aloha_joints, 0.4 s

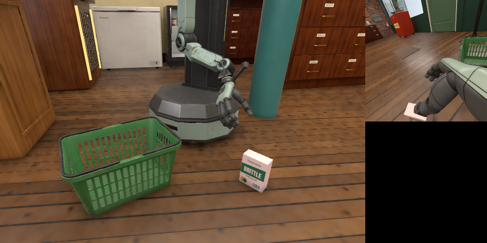R joints -67 -8 89 -42 -42 121, 351 436 314, 11 72 -68, 97 -23 -9, 83, tips 20 5 149, 27 107 150, 5 107 150, -16 108 145. Torso joints 251. Camera 1101 649 656, -75 -50 -44, -56 83 0
[-1.169, -0.139, 1.555, -0.740, -0.728, 2.116, 0.72, 0.020, 0.005, 0.149, 0.027, 0.107, 0.150, 0.005, 0.107, 0.150, -0.016, 0.108, 0.145, 0.251]

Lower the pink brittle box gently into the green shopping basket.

[-1.261, -0.095, 1.435, -0.965, -0.673, 2.326, 0.72, 0.020, 0.005, 0.149, 0.027, 0.107, 0.150, 0.005, 0.108, 0.150, -0.016, 0.108, 0.145, 0.251]
